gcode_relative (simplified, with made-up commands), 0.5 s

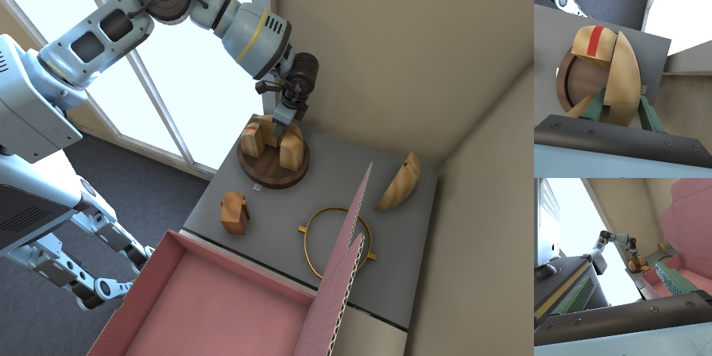R 395 -97 1323, -25 97 -7, 95 23 -21, 110. L 190 729 957, -22 -13 -97, -48 88 -1, 52. Base. Camera 629 412 1596, -44 25 -86, 58 81 -6

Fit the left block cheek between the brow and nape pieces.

T2 G91 G1 X0.1 Y-0.5 Z-4.2 A0.9 B-0.2 C0.6 S42.0
